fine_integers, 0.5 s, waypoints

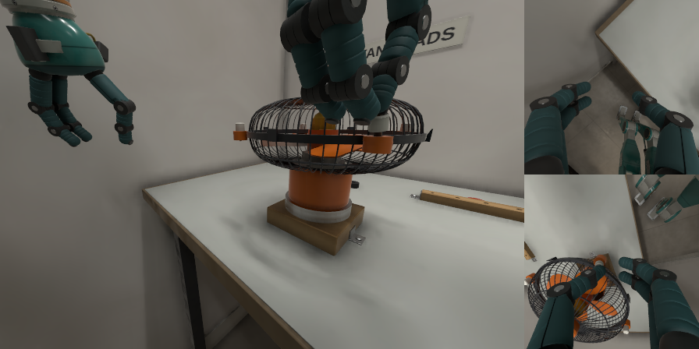R 335 -11 185, 14 -11 -98, -70 69 -18, 18, tips 0 -17 145, 12 18 147, -12 17 146. L 403 358 149, 26 10 -96, 27 -96 -2, 58, tips 0 38 146, 12 -37 147, -12 -37 146. Base. Head 15 16. Camera 187 24 165, 93 25 -27, 26 -97 0
33472,-1088,18470,-11761,28093,-2396,1758,0,-1698,14489,1151,1800,14654,-1152,1740,14634,40332,35809,14913,-30242,-4165,-4193,5838,0,3849,14563,1152,-3702,14677,-1151,-3696,14628,0,0,0,2624,2779

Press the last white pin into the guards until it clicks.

33560,-1255,18808,-11905,28303,-2022,2723,0,-2586,14964,1152,1788,14659,-1152,1844,14664,40532,35804,14922,-30225,-4183,-4158,5858,0,3846,14569,1151,-3707,14725,-1151,-3731,14632,2,-9,0,2621,2779
